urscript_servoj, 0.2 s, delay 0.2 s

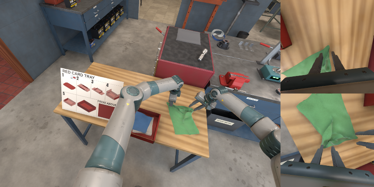R joints 80 18 -95 55 -89 63 -125, 811 -116 851, 16 22 -96, 31 91 26, 34. L joints 81 10 -97 52 87 -65 -45, 806 48 848, 17 -13 -98, 99 3 17, 38. Torso joints 732. Base. Camera 167 178 1650, 62 12 -78, 29 -95 8
servoj([1.4003, 0.3221, -1.6507, 0.9578, -1.5465, 1.1018, -2.1808]) # right
rq_move(187) # right
servoj([1.4168, 0.1756, -1.7004, 0.9115, 1.5188, -1.1334, -0.7930]) # left
rq_move(180) # left
set_torso([0.732])
set_base([0.000, 0.000, 0.0000])

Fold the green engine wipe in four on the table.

servoj([1.4832, 0.4678, -1.6688, 1.2869, -1.5514, 1.1888, -1.7569]) # right
rq_move(181) # right
servoj([1.4929, 0.2324, -1.7176, 1.0834, 1.5491, -1.2161, -0.6797]) # left
rq_move(168) # left
set_base([0.000, 0.000, 0.0001])
